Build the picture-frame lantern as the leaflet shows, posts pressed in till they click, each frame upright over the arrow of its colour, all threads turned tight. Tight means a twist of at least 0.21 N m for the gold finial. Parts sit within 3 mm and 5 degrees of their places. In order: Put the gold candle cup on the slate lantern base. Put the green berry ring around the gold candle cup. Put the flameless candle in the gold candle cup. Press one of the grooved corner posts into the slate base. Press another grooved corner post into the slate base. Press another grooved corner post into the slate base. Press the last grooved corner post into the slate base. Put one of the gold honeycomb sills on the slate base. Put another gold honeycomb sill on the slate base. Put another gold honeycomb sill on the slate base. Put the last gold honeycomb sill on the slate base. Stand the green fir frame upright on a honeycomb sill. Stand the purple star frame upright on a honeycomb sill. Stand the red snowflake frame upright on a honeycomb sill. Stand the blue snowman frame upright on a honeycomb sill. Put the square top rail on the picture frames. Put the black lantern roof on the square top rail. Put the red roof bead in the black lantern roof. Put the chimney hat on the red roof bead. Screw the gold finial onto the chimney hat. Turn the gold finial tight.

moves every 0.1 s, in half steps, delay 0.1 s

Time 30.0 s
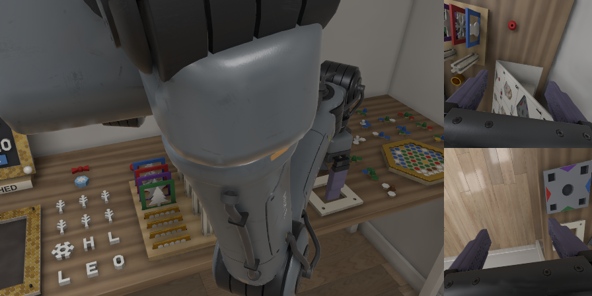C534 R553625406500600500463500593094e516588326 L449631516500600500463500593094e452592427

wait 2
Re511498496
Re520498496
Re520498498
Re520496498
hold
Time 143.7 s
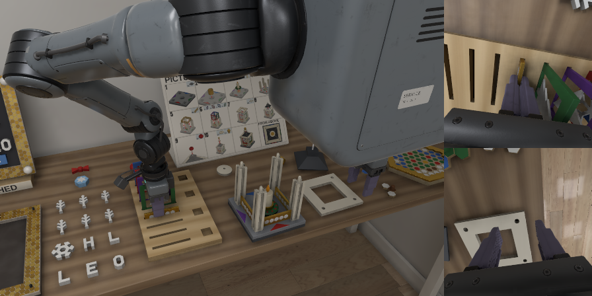C534 R603676466500600500539500408056e661560482 L461683443499600500464500593005e428561401

L501452502e488468495
L507436502e486460496
L521426506e490460501
L543424512498498501500
L562430517499498502500
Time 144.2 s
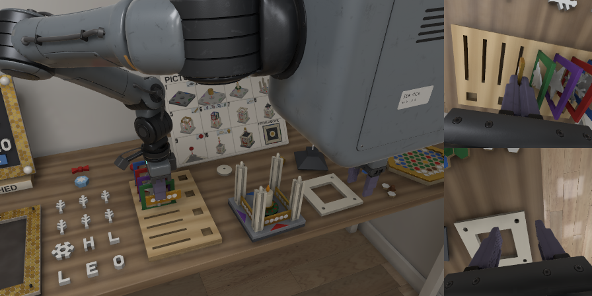C534 R603676465500600500539500408056e661560482 L464667444499600500464499593005e425554400

L573438519499498502500
L575442521499498502500
L577442520497500503500
L580444522497500503500e544476568
L582448523499498502500e554466573
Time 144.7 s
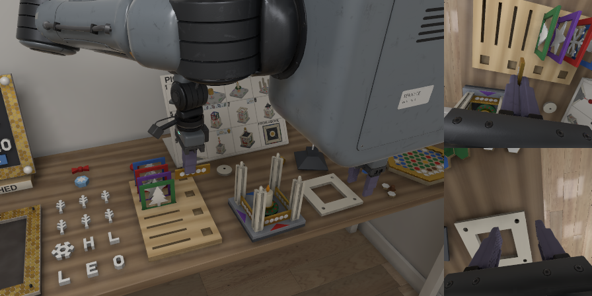C534 R603676466500600500539500408056e661560482 L487648450496600499463500593005e434547417

L585456524499498502500e563462575
L587466524e578458578
L589478525499498502500e586462574
L586488522497498503500e584486562
L582492521499498502500e579490553
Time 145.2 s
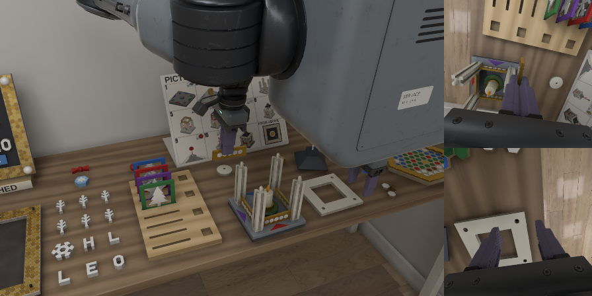C534 R603676466500600500539500408056e661560482 L511640457493600497461500592005e455538437

L572496518e577482545
Re500500500 L560500517501500502500e566486532
L546506515
L531508505498500501500
L516510505
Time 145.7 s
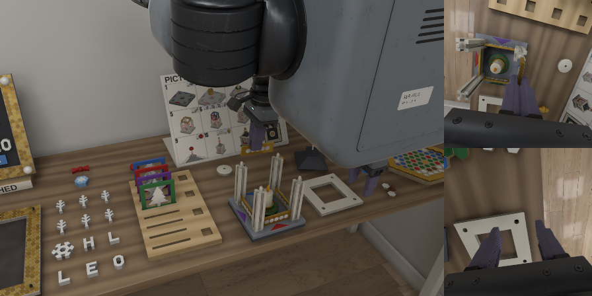C534 R603676465500600500539500408056e661560482 L526641461492600497460500592005e471536445

L505512503
L500506500
L500502500
hold
hold
L500512500
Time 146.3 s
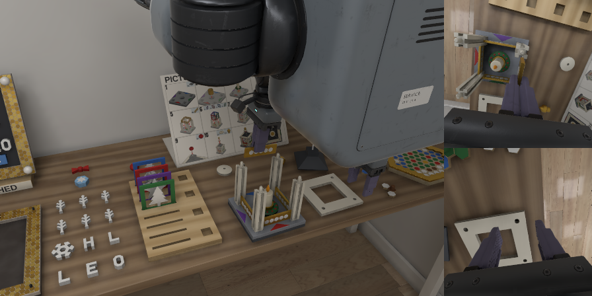C534 R603676466500600500539500408056e661560482 L527642461492600496460500592005e472538445

L500524500
L502524499
L502518499
L504512501
L507508504
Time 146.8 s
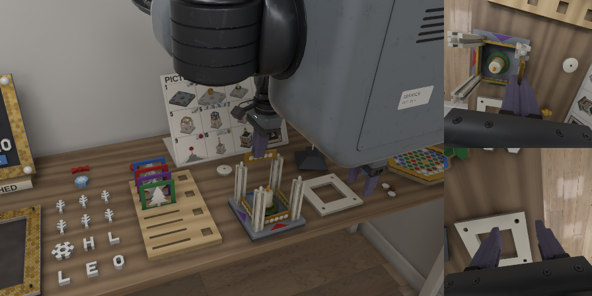C534 R603676466500600500539500408056e661560482 L527647461492600496460500592005e473541446

L505510503
L502516501
L500528500504498493500
L499538498506498486500
L499552498506500486500e471528486
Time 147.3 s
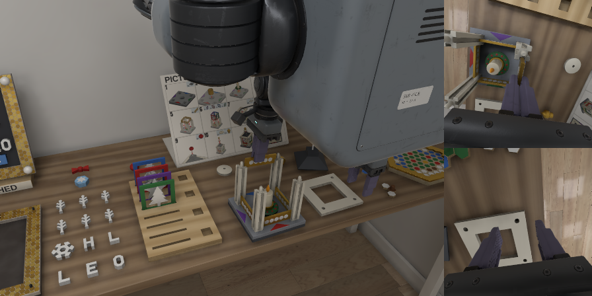C534 R603676466500600500539500408056e661560482 L527653461495600498460500592005e470546444

L498564501503500491500
L500572500
L500574500
L500568500
L500558500
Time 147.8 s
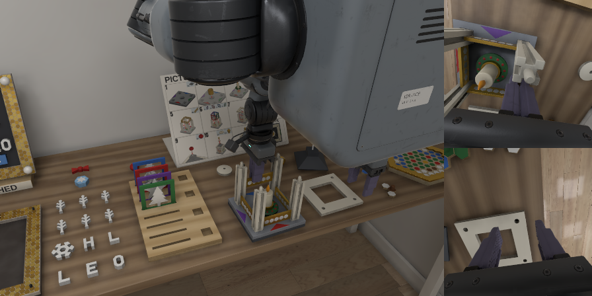C534 R603676466500600500539500408056e661560482 L527669461500600500460500592005e471556443

L500542500
L500524500
L500510500
hold
hold
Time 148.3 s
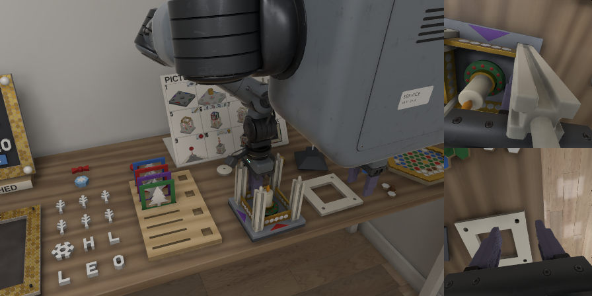C534 R603676466500600500539500408056e661560482 L527679461500600500460500592005e473563442

L500500500502500499510
L500500500502500499509
hold
hold
hold
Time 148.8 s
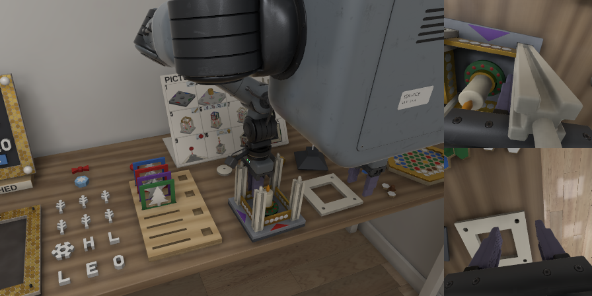C534 R603676466500600500539500408056e661560482 L527679461500600501460499592014e473563441

hold
L500486500e499484504
L500462500
L498442501
L498430501
L499420498
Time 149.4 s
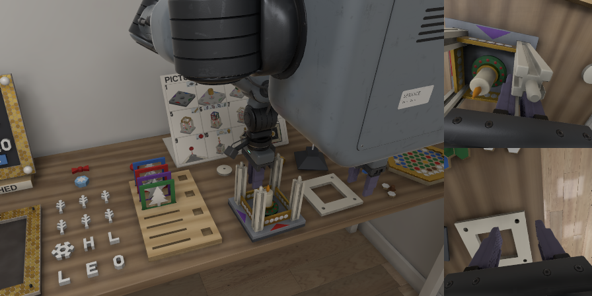C534 R603676466500600500539500408056e661560482 L527668461500600501460499592014e470555442

L502408499e485440505
L489408499498502501506e479434500
L467420495e459436488
L439446492
L417476488
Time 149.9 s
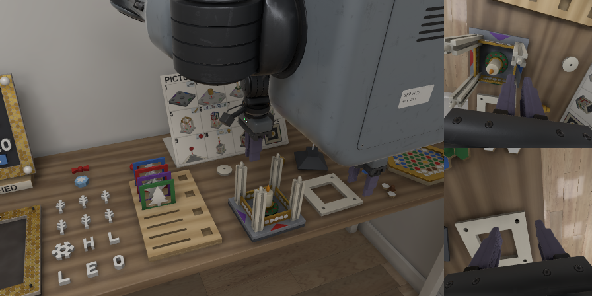C534 R603676466500600500539500408056e661560482 L520646460500600501460499592014e460539440

L404500486500502500500
L401512484
L401516484498502501500e436492448
L402518486e442492449
L404520488500502500500e443500444
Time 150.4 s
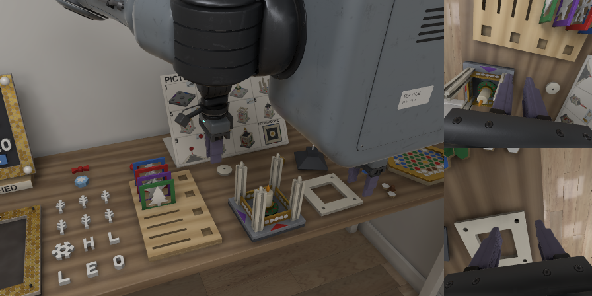C534 R603676466500600500539500408056e661560482 L493648456500600500462500592020e441536425

L404522488e442520432
L404522486e445522431
L406520487501502502500e459512441
L417518488e467518445
L428516491e469516447
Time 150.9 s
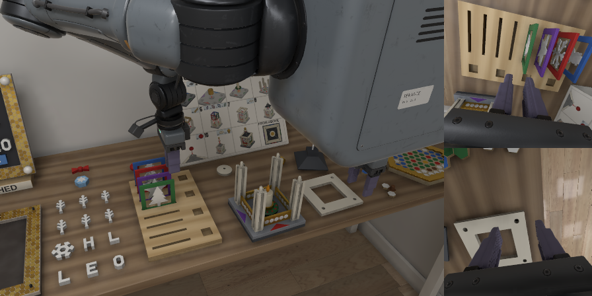C534 R603676466500600500539500408056e661560482 L467654452500600500464500593020e427541408

L438516490
L452514494500502500500
L468514497
L485516498
L493514498
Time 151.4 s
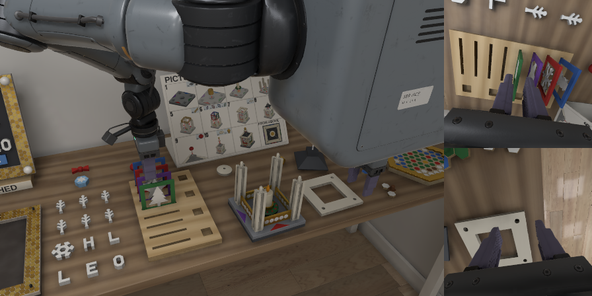C534 R603676466500600500539500408056e661560482 L456658450500600500464500593020e424543401

hold
hold
hold
L502516501
L502532501502498501500
L501534502
